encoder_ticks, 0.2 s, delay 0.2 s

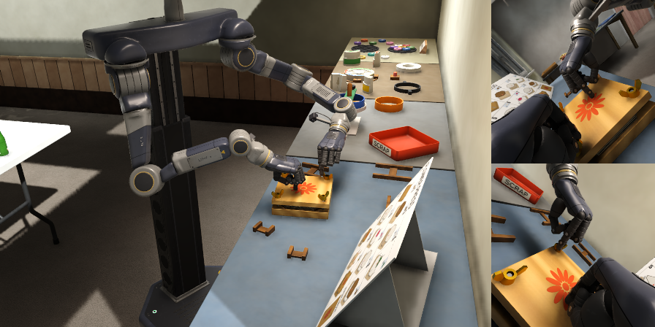R joints 14 24 -63 95 21 -53 2, 439 117 920, 16 21 -96, 59 76 26, 0, tips 21 44 80, 17 49 125, 6 44 75, -10 40 66, -22 38 60. L joints 80 62 -99 85 120 -58 -81, 449 237 934, 13 -32 -94, -35 87 -35, 0, tips 21 -44 80, 17 -50 125, 6 -44 74, -10 -40 67, -22 -39 60. Torso joints 649. Base. Camera 1378 -848 1658, -70 57 -44, 65 76 -5
2205,2322,1331,3131,2288,1442,2066,0,21,44,80,17,49,125,6,44,75,-10,40,66,-22,38,60,2957,2755,926,3018,3412,1387,1128,0,21,-44,80,17,-50,125,6,-44,74,-10,-40,67,-22,-39,60,649,0,0,2048

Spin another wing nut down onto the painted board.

2201,2321,1328,3112,2285,1444,2064,0,21,44,81,17,47,124,6,44,75,-10,41,66,-22,39,60,2952,2755,930,3010,3414,1384,1126,0,22,-44,81,17,-48,125,6,-43,75,-10,-40,66,-22,-39,60,648,0,0,2048
